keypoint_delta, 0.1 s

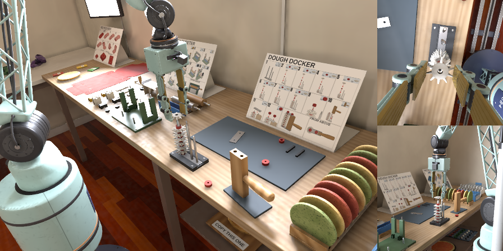R -106 469 931, 0 100 0, -78 0 -63, 54. Camera 672, -6 50 87, 99 13 0

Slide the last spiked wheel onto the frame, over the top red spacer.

R499516500495499494509500505
